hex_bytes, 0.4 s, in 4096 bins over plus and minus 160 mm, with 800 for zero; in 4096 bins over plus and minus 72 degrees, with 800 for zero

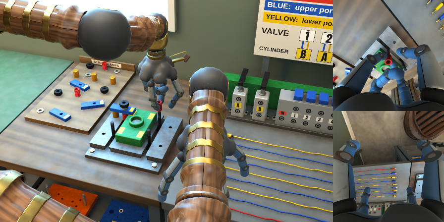R 72 730 659, 0 100 0, -34 0 94, 195, tips 0 -110 179, 109 0 179, 0 109 179, -109 0 179. L -50 807 1107, 0 100 0, 94 0 -34, 0, tips 0 45 179, 19 0 184, 0 26 113, -19 0 184. Base. Camera 952, -2 61 79, 100 3 0

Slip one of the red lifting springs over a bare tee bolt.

8008008008008008000008008008008008008008008008008008008007F7800814800800800FFF800800800800800800800800800800800800800800800
